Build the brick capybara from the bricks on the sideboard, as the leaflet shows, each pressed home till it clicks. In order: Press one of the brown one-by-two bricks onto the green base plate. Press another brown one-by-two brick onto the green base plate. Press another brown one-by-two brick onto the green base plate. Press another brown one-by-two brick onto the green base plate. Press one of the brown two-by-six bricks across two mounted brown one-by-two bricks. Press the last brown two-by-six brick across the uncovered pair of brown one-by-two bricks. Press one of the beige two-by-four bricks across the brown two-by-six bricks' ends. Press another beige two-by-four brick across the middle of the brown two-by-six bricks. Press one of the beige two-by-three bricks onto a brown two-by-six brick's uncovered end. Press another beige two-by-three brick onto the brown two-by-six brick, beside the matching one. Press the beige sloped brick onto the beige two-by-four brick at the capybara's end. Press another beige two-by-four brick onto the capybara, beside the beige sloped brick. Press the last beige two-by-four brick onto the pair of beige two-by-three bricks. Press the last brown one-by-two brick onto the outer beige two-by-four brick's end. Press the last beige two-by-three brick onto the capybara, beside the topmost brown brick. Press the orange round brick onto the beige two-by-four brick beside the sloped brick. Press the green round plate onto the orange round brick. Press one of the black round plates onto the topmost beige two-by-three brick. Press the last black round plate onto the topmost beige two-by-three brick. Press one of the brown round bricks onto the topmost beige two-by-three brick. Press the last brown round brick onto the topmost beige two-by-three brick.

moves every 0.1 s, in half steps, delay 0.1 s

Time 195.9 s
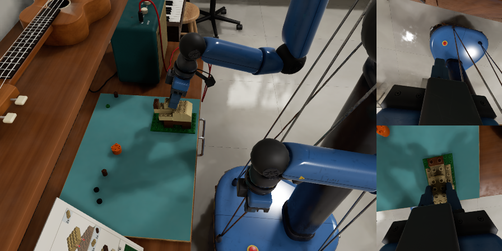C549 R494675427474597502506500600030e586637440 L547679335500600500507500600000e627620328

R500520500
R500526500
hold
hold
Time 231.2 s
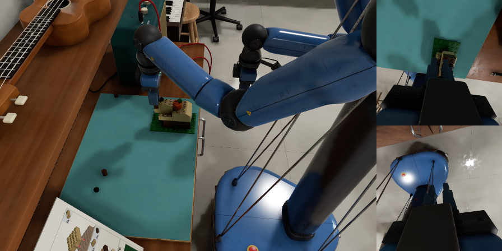C549 R555679442500600500507500600018e635620436 L478669420500600500508500600012e537621367

L432536391
L432540391500502502500
L432540391500504502500
L432536391
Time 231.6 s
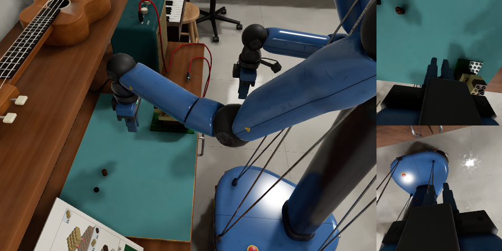C549 R555679442500600500507500600018e635620436 L463676396500600500510500600012e532623357

L431532393
L433530393500502500500
L438526402
L446520415500502502500
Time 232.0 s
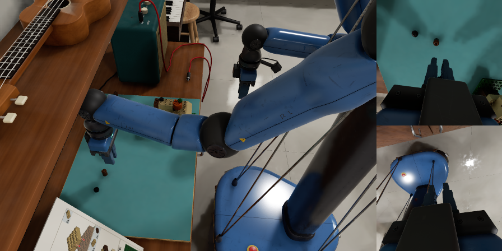C549 R555679442500600500507500600018e635620436 L448684372500600500512499599012e524620348

L462514442
L478510468
L490504486
hold
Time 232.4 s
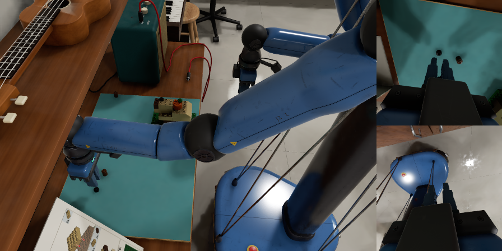C549 R555679442500600500507500600018e635620436 L439688358500600501513499599012e516615343

hold
hold
L504532503
L505560505
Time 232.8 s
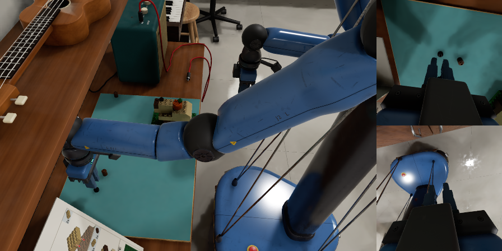C549 R555679442500600500507500600018e635620436 L439691358500600500513500599012e516615343

L504550503
L500524500
L500510500
L500504500
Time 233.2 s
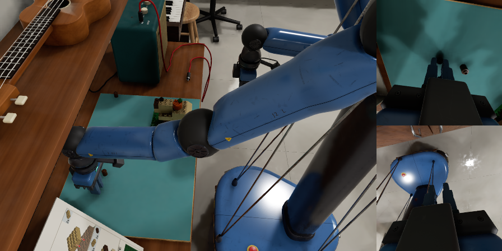C549 R555679442500600500507500600018e635620436 L439698358500600500513500599012e514613344

hold
hold
hold
L500500500498500500487
hold
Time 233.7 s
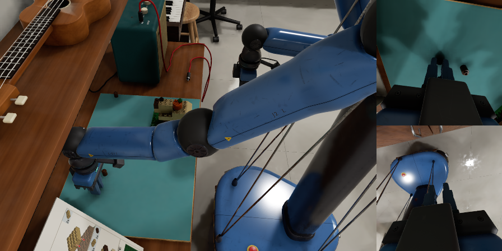C549 R555679442500600500507500600018e635620436 L439698358500600500513500599012e513612344

hold
hold
hold
hold
L500490500
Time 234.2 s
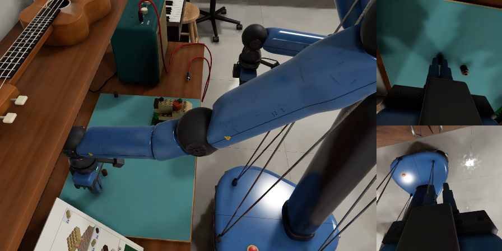C549 R555679442500600500507500600018e635620436 L439698358500600499513501599007e513612344

L502476502
L507466509500506500500
L517462523500516500500
L536460546500530498500
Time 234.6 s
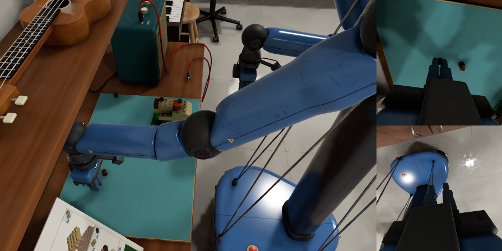C549 R555679442500600500507500600018e635620436 L440694359499600500515501599007e516615344

L553458567500544498500
L569456581500556500500
L580456589500564500500
L583458591500568498500
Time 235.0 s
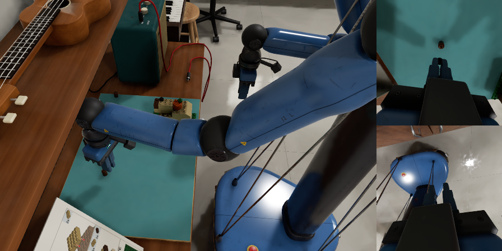C549 R555679442500600500507500600018e635620436 L453683375499600500550501587007e530624349

L581460591500568498500
L579464595500566498500
L574466598500566498500
L567468603500566498500
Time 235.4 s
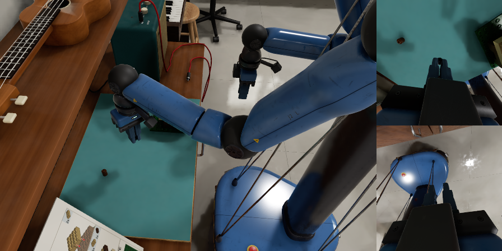C549 R555679442500600500507500600018e635620436 L470675395499600500586501551007e539627355

L561472606500566498500
L545478602500560500500
L531486592500552500500
L519494564500536498500
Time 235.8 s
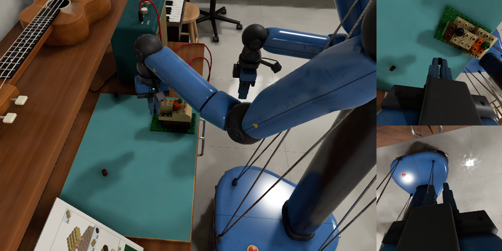C549 R555679442500600500507500600018e635620436 L481670415499600499599501511007e540624363

L509500536502520498500
L504502515502508500500
hold
hold
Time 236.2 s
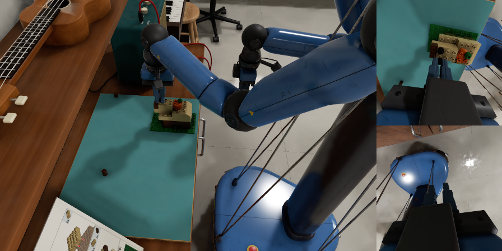C549 R555679442500600500507500600018e635620436 L484669425500600500600500492007e539622368

hold
L498504502
L498508502
L498512500
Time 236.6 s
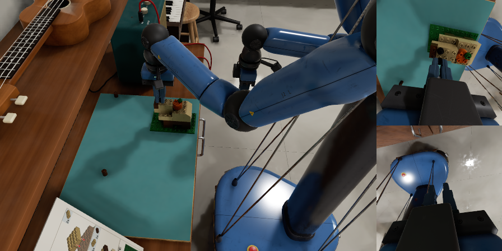C549 R555679442500600500507500600018e635620436 L484670425500600500600500492007e539622369

L498512500
L500510500
L500506500
hold
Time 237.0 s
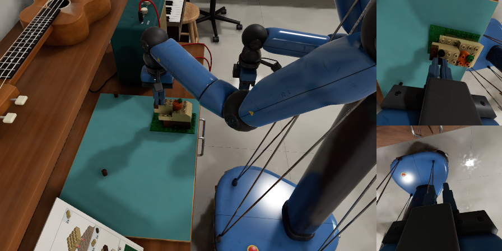C549 R555679442500600500507500600018e635620436 L484672425500600500600500492007e539622369

hold
L501504504
L503504507
hold
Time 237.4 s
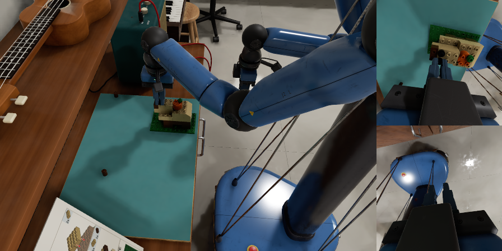C549 R555679442500600500507500600018e635620436 L484672425500600500600500492007e539622369

hold
hold
L500506500
L500510500
L500512500
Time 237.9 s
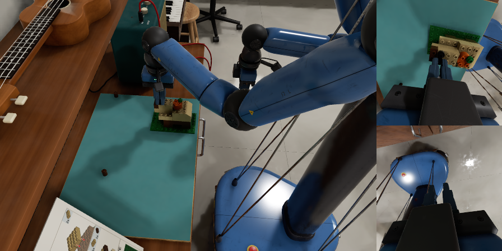C549 R555679442500600500507500600018e635620436 L484672426500600500600500492007e539621369

L500512500
hold
hold
L502508498
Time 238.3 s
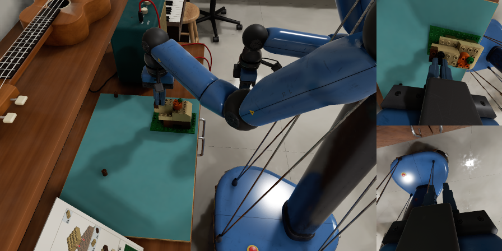C549 R555679442500600500507500600018e635620436 L484673426500600500600500492007e539621369

L502502498
hold
L500500500
hold
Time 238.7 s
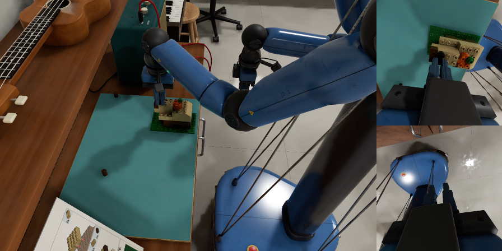C549 R555679442500600500507500600018e635620436 L484673426500600500600500492007e540622369

hold
L500500500500500500510
hold
hold
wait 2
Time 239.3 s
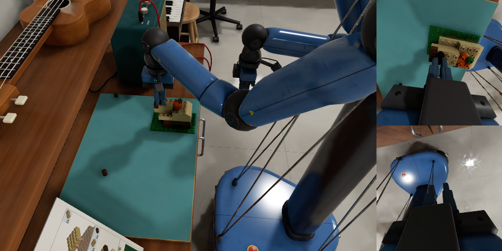C549 R555679442500600500507500600018e635620436 L484673426500600500600500492013e539622369

hold
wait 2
R490502502500500500511 L500492500
R473504504 L500484498
R444506510500502502500 L504482488500494500500
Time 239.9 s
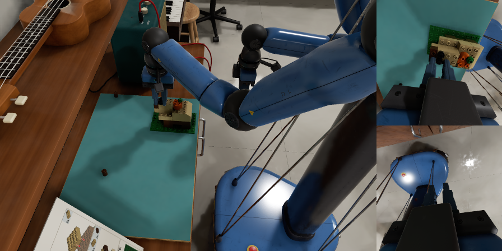C549 R554679442500600500507500600018e634621436 L484672426500600500600500492017e539622369

R417506514 L508486473500488500500
R396506517502502502500 L519492444500478500500
R384508519501502504500 L533496418500466498500
R380508518 L545502400500456498500
